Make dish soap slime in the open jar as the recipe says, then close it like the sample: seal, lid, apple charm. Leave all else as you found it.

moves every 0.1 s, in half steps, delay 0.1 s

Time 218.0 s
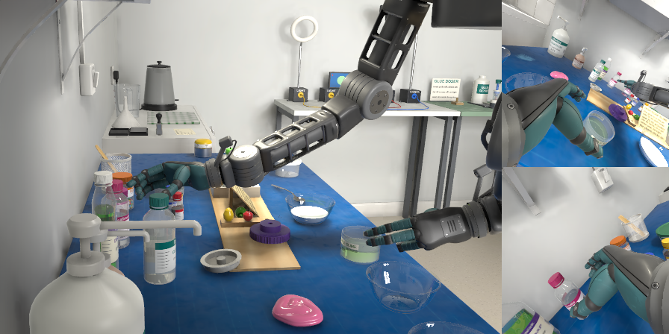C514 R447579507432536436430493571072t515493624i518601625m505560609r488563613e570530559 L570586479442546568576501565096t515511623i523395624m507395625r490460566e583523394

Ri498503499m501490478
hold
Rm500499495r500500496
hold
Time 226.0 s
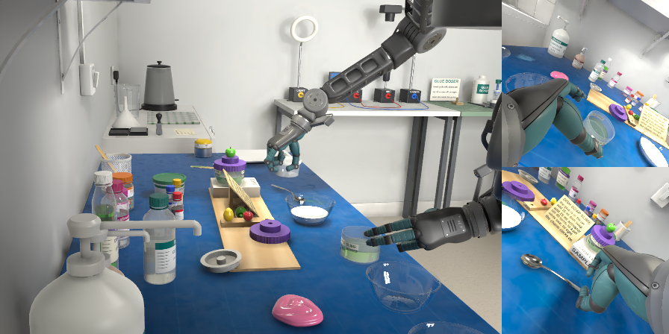C514 R525592602499600499408499461012t517527606i517566608m506543574r490540566e618491617 L570586479442546568576501565096t515511623i523395624m507395625r490460566e583523394

hold
hold
hold
hold
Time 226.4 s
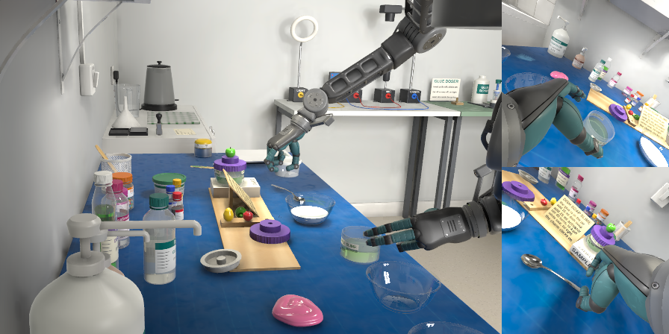C514 R525592602499600499408499461012t517527606i517566608m506543574r490540566e618491617 L570586479442546568576501565096t515511623i523395624m507395625r490460566e583523394

hold
hold
hold
hold
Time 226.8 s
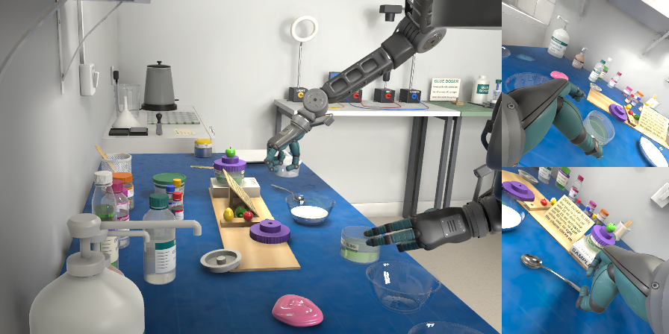C514 R525592602499600499408499461012t517527606i517566608m506543574r490540566e618491617 L570586479442546568576501565096t515511623i523395624m507395625r490460566e583523394

hold
hold
hold
hold
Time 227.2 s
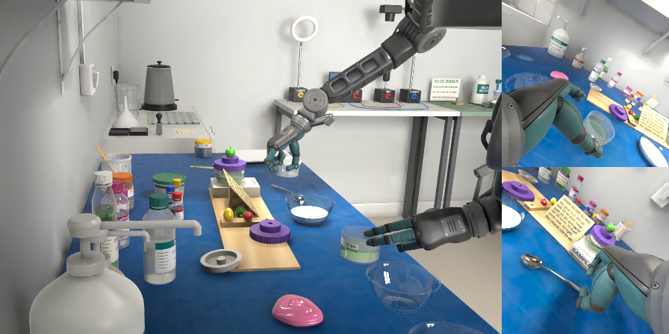C514 R525592602499600499408499461012t517527606i517566608m506543574r490540566e618491617 L570586479442546568576501565096t515511623i523395624m507395625r490460566e583523394

hold
hold
hold
R498520501 L492512506e512506503
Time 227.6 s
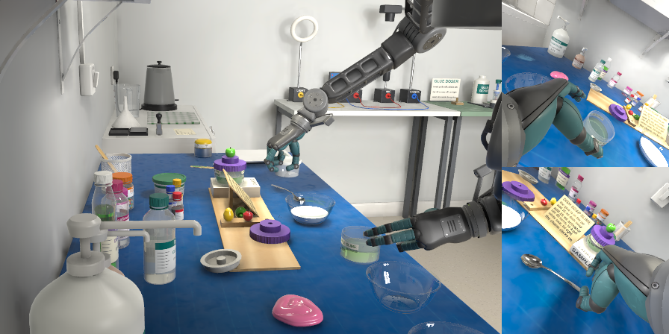C514 R525592602499600499408499461012t517527606i517566608m506543574r490540566e618491617 L570586479442546568576501565096t515511623i523395624m507395625r490460566e583523394

R493538503500498500500 L486528515e523512507
R494544501 L478540526e517516523
R498538501500498500500 L470544532
R500530502 L467540535
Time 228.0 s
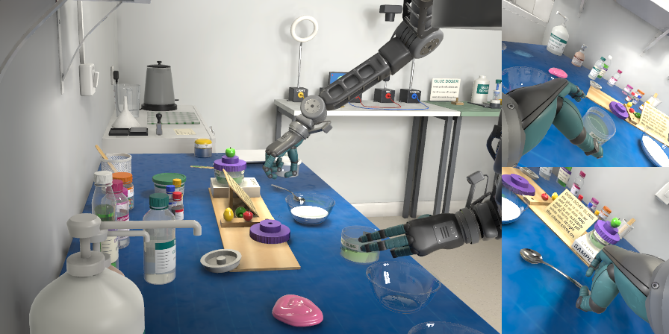C514 R524599602499600499408499460012t517527606i517566608m506543574r490540566e615497614 L567592483442545568576501565096t515511623i523395624m507395625r490460566e586526399

R500520500 L470530534
R500510500 L477520528
L483514519
L492508508
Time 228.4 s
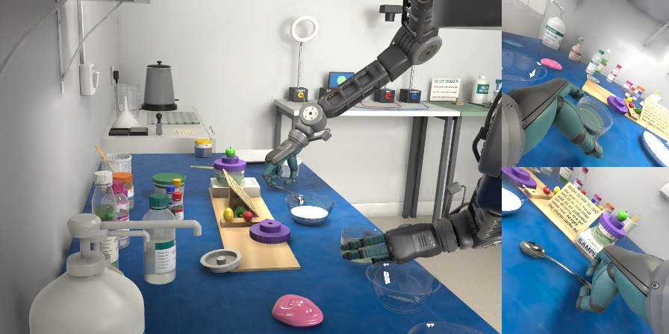C514 R523603602499600499409499460012t517527606i517566608m506543574r490540566e614499613 L561598489442545568576501565096t515511623i523395624m507395625r490460566e585528405

hold
hold
hold
R500500500
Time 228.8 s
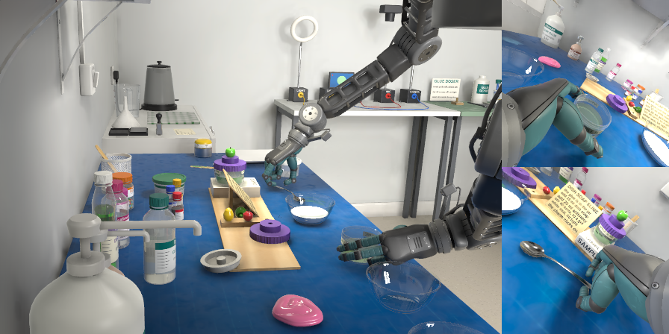C514 R524603602499600499408499460012t517527606i517566608m506543574r490540566e614499613 L560599490442546568576501565096t515511623i523395624m507395625r490460566e585528405

hold
hold
hold
hold
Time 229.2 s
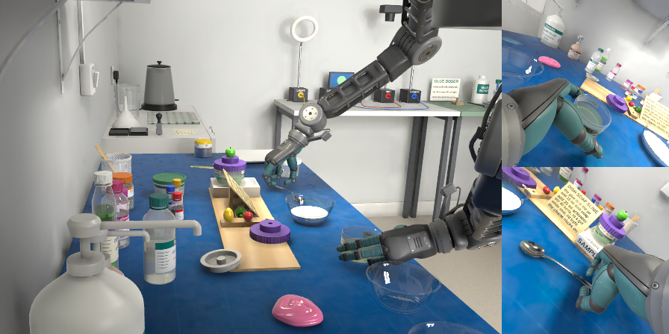C514 R524603602499600499408499460012t517527606i517566608m506543574r490540566e614499613 L560599490442546568576501565096t515511623i523395624m507395625r490460566e585528405

R500502500
R500504500
R500506500
R500508500
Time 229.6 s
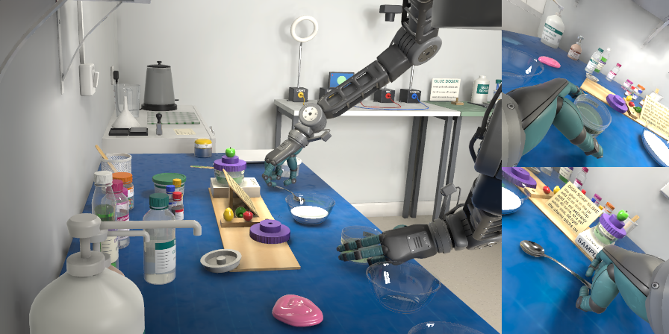C514 R523604602499600499409499460012t517527606i517566608m506543574r490540566e614499612 L560599490442546568576501565096t515511623i523395624m507395625r490460566e585528405

R500508500
R500508500
R500506500
R500506500
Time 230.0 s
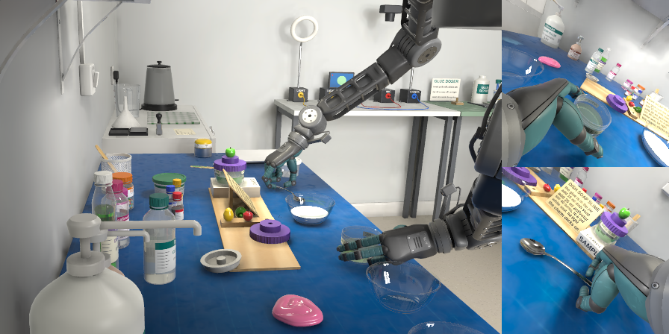C514 R524605602499600499409499460012t517527606i517566608m506543574r490540566e614501611 L560599490442546568576501565096t515511623i523395624m507395625r490460566e585528405

R500506500
R500508500
R502500500
R502498500i500501501
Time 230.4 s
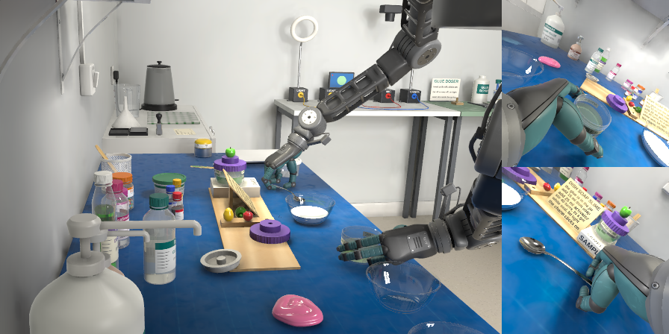C514 R523606602499600499408499460012t517527606i518566607m506543574r490540566e614501611 L560599490442546568576501565096t515511623i523395624m507395625r490460566e585528405

Ri500501501
hold
hold
hold
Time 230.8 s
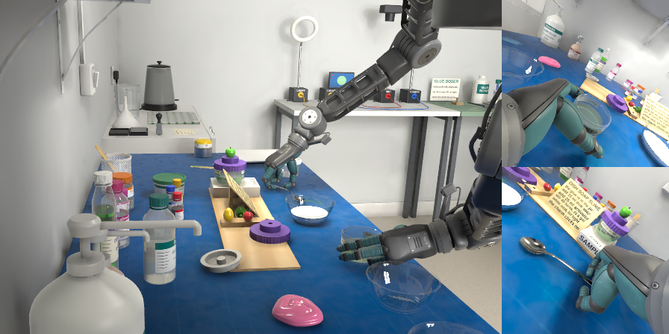C514 R524606602499600499408499460012t517527606i518566608m506543574r490540566e614501611 L560599490442546568576501565096t515511623i523395624m507395625r490460566e585528405

hold
hold
Ri499501500
hold
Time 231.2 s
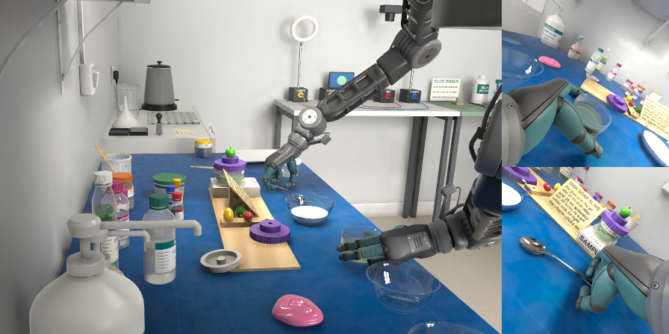C514 R524606602499600499408499460012t517527606i518566608m506543574r490540566e614501611 L560599490442546568576501565096t515511623i523395624m507395625r490460566e585528405

Rt501503500i500497500
Rt501505500i501495500
hold
Rt500503500i501495500
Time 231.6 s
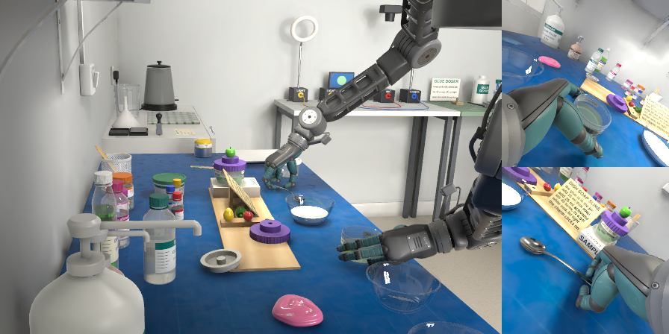C514 R523606602499600499408499460008t518530606i518563608m506543574r490540566e614501611 L560599490442546568576501565096t515511623i523395624m507395625r490460566e585528405

Ri500495500
Rt500501500i500495500
Rt500502500i500495500
Rt500503500i501495500
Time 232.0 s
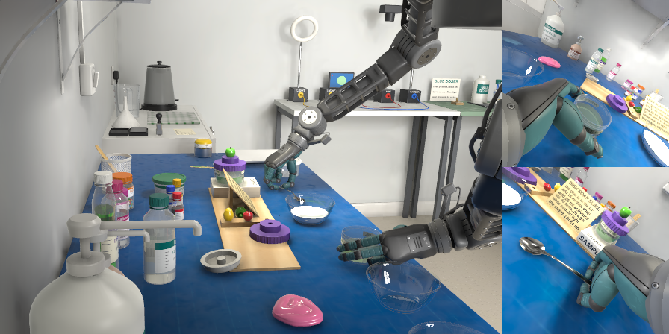C514 R523606602499600499408499460002t518533606i518558608m506543574r490540566e614501611 L560599490442546568576501565096t515511623i523395624m507395625r490460566e585528405

Rt500504500i501495500
Rt500502500i500497500
R502502500t500501499i500499499r500500499
Rt500502498i500498498m500500497r500500497
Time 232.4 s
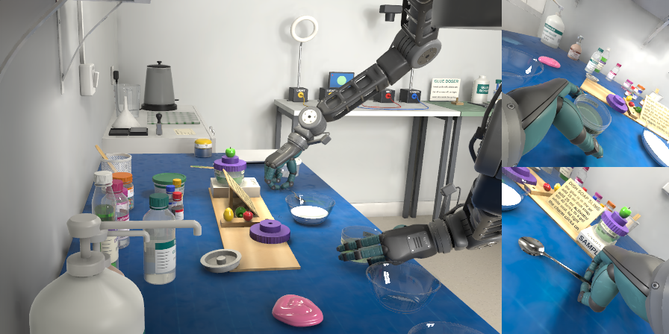C514 R523606602499600499408499460000t518535607i519554608m506543574r490540566e614501611 L560599490442546568576501565096t515511623i523395624m507395625r490460566e585528405

hold
Rt501504498i501496499m500500497r500500497
R498502500m500500497r500500497
Rm500500497r500500497
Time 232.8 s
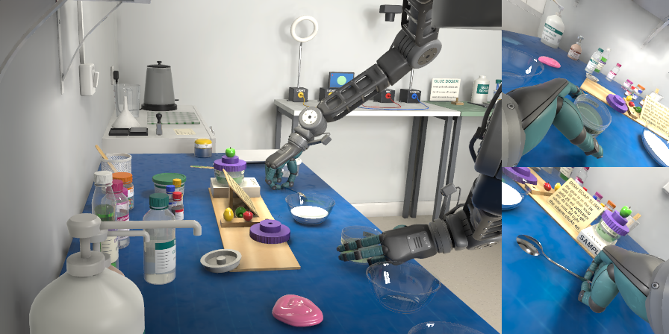C514 R524606602499600499408499460000t518537605i519552607m506543571r490540563e614501611 L560599490442546568576501565096t515511623i523395624m507395625r490460566e585528405

R500502500t500503499i500498499m500500497r500500497
Rm500500497r500500497
Rm500500497r500501498
Ri500498500m500501498r500501498
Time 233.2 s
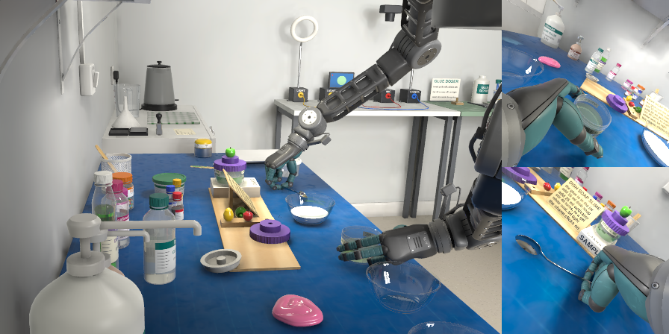C514 R523606602499600499408499460000t518538605i520551606m506543567r490541559e614501611 L560599490442546568576501565096t515511623i523395624m507395625r490460566e585528405

R500502500m500501498r500501499
Rr500501499
hold
hold
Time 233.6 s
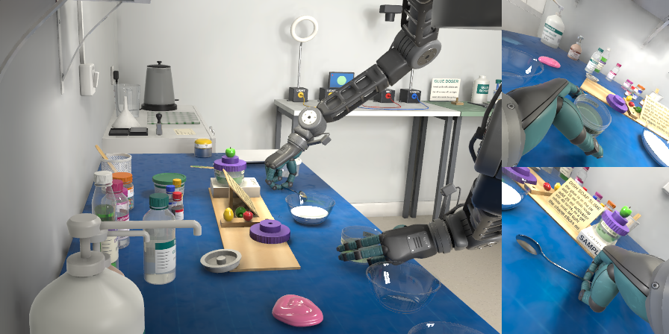C514 R523606602499600499408499460000t518538605i519550606m506544564r490542557e614501611 L560599490442546568576501565096t515511623i523395624m507395625r490460566e585528405

hold
hold
hold
hold
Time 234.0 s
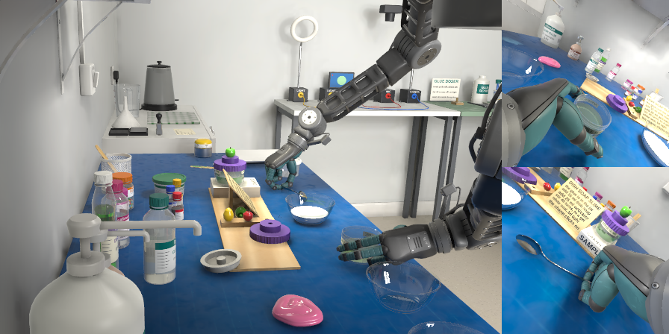C514 R523606602499600499408499460000t518538605i519550606m506544564r490542557e614501611 L560599490442546568576501565096t515511623i523395624m507395625r490460566e585528405

Rt500504499 Lt500496501i500503501m500503500
Rt501508496i501494497m500500501r500500501 Lt500489501i500509501m500505500
Rt502514493i502489494 Lt500490501m500505500
Rt502515491i503487492m500500499r500500499 Lt500492501i500506500m500505500
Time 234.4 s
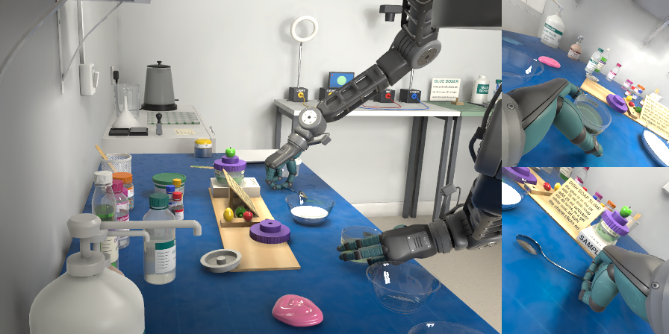C514 R523606602499600499408499460000t518539605i519550606m506544565r490542558e614501611 L560599490442546568576501565089t515504624i523401625m507398625r490460566e585528405

R502504500r500501498 Lt500493500i500505500m500506500
Rt502515491i503487491 Lt500493500i500505500m500505500
Rm500501499 Li500505500m500505500
Lt499500500i501500500m500505500
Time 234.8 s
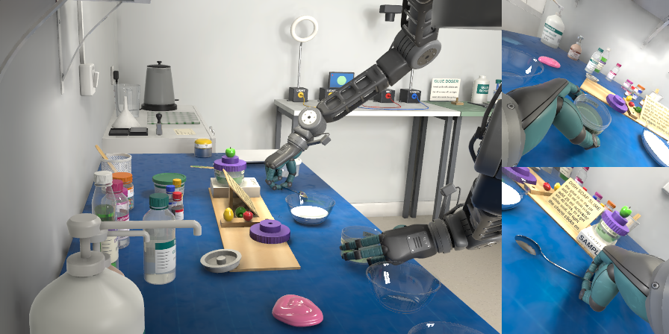C514 R523606602499600499408499460000t517539605i520550606m506544563r490543556e614501611 L560599490442546568576501565075t515496624i523407625m506405625r490460566e585528405

Lt500501500m500505500
Lm500501500
Lt500488500i499506500m500503500
Lt501476499i499512501m500509500r500500497
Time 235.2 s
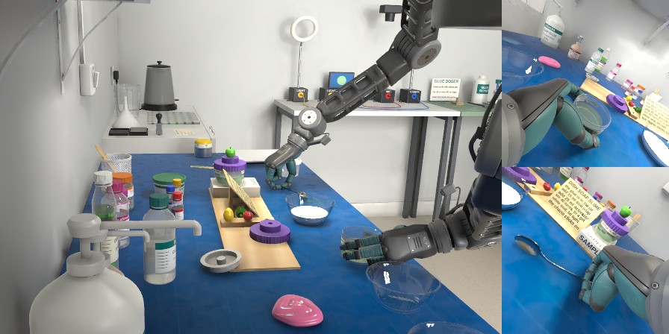C514 R523606602499600499408499460000t517539605i520550606m507545563r490543556e614501611 L560599490442546568576501565075t515498624i524407625m506408625r490460566e585528405

Lt502466496i499517500m500515499
Lt502467496r500500497
Lt502467496i499518500m499516498r500500497
R502498500
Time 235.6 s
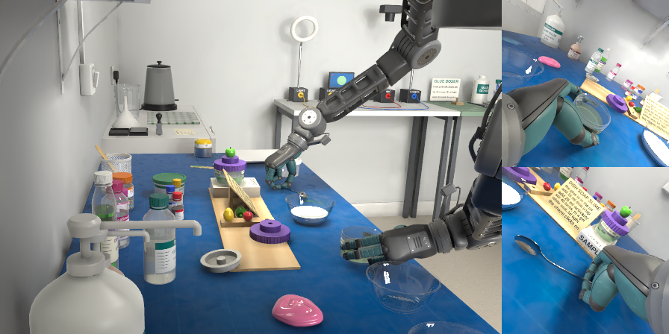C514 R523606602499600499408499460000t517539605i520550606m507545563r490543556e614501611 L560599490442546568576501565071t515494624i524408625m507408625r490460563e585528405

R502492500 Lr500500497
R500484500
R500476500 Lr500499497
R500468498
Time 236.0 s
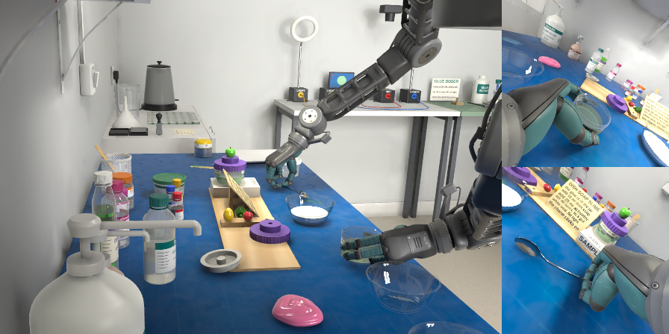C514 R524604602499600499408499460000t517539605i520550606m507545563r490543556e615499613 L560599490442546568576501565071t515494624i524409625m506409625r490459559e585528405

R500464498
R498472500 Lr500499498
hold
R500498500
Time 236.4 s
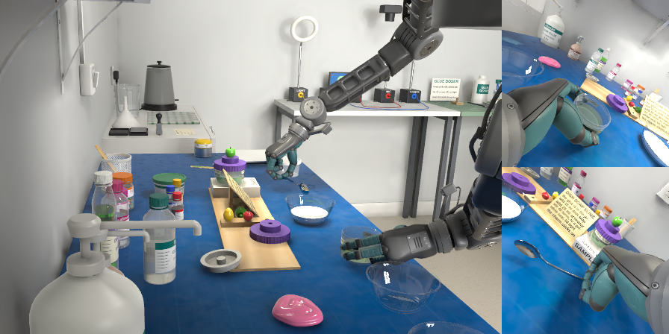C514 R524598602499600499408499460000t517539605i520550606m507545563r490543556e616495615 L560599490442545568576501565071t515494624i524409625m506409625r490458557e585528405

hold
R500498500
R499484498499500498500
R496466493495502497500
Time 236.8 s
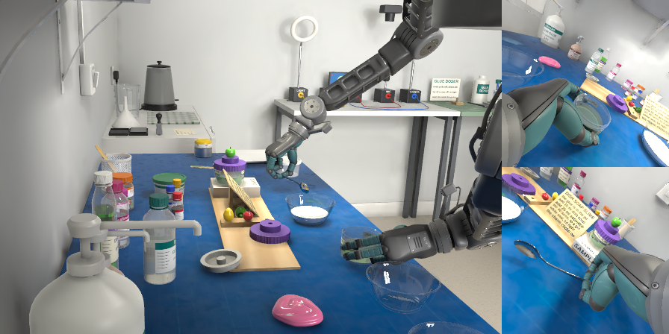C514 R524597602500600499408499460000t517539605i520550606m507545563r490543556e616494615 L560599490442546568576501565071t515494624i524409625m506409625r490458556e585528405

R487448478485510494500
R477436458472520489500
R467426441459526482500
R461422431451532480500e481490512
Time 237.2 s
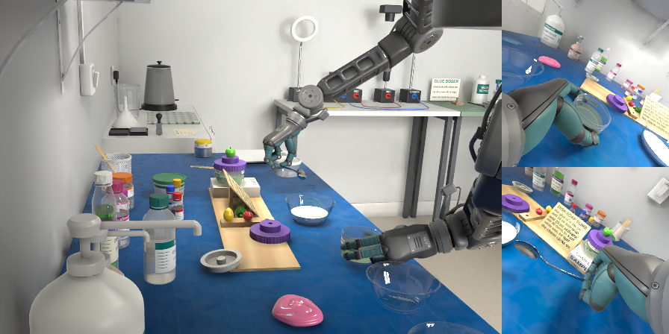C514 R521588597504599488406499466000t517539605i520550606m507545563r490543556e616490617 L560599490442545568576501565071t515494624i524409625m506409625r490458556e585528405

R461420427448534478500
R463422428446534477500
R466426426446534475500
R472432428449534474500
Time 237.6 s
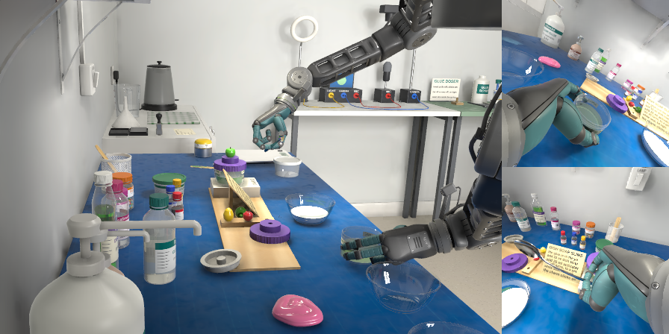C514 R514571581511587452401506488000t517539605i520550606m507545563r490543556e612489619 L560599490442545568576501565071t515494624i524409625m506409625r490458556e585528405

R478436429450532470500e485498505 Lt501467495m500516498r500499500
R483442430450532468500e485498503
R487448433450532466500e487502501
R493456435451530464500e492504500
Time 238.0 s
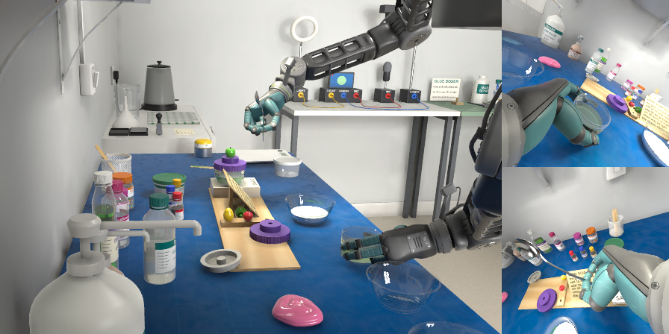C514 R508554563512557419405530507000t517539605i520550606m507545563r490543556e608489620 L560599490442545568576501565070t515494624i524409625m506409625r490457556e585528405

R498462438451528462500e494506499
R502464439453526462500e497508497
R506470438454526460500e499508496
R513472437454524459500e501506496
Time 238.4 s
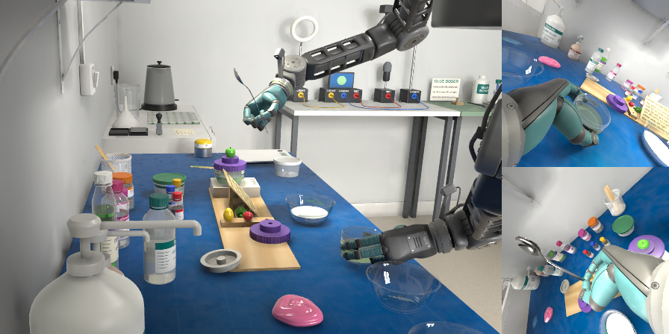C514 R508545549505523403419558510000t517539605i520550606m507545563r490543556e607490620 L560599490442545568576501565070t515494624i524409625m506408625r490457556e585528405

R514474440455524457500e500504498
R516476440455522455500
R522480441458520453500
R526482442458520451500
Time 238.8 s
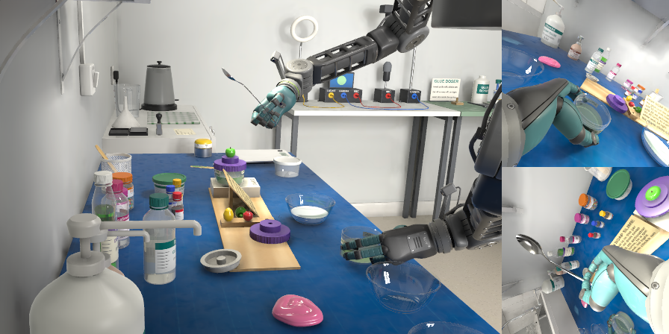C514 R510538536491491401443582498000t517539605i520550606m507545563r490543556e607491619 L560599490442545568576501565070t515494624i524409625m506408625r490457556e585528405

R530486443460518452500
R532490444460516450500
R533492446460516450500
R535492447460516450500
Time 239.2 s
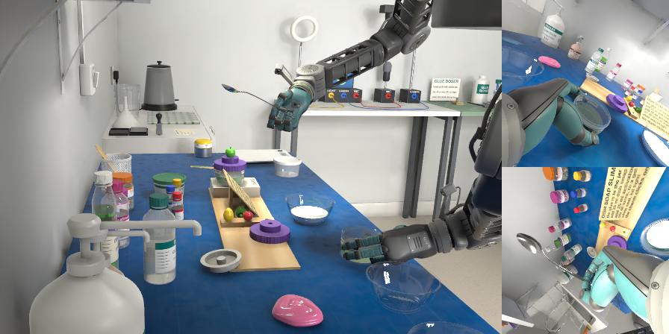C514 R516535524471469409474594477000t517539605i520550606m507545563r490543556e608493618 L560599490442546568576501565070t515494624i524409625m506408625r490457556e585528405

R539494447461514448500
R541496448463512448500t504515491
R545498449463512446500
R549502448463510446500
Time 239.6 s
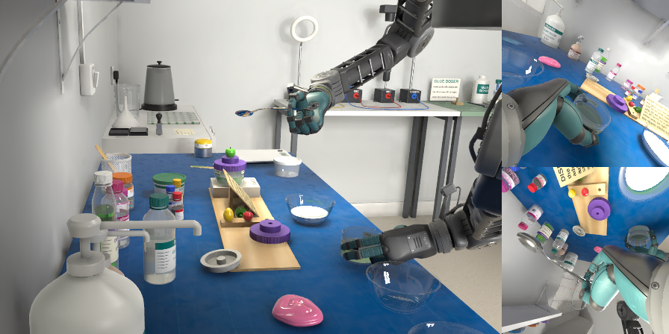C514 R523533514449461424505588452000t518539605i520550606m507545563r490543556e611495616 L560599490442546568576501565070t515494624i524409625m506408625r490457556e585528405

R555506451465508447500
R556508452466508445500
R560510454466506443500
R561514459466506443500
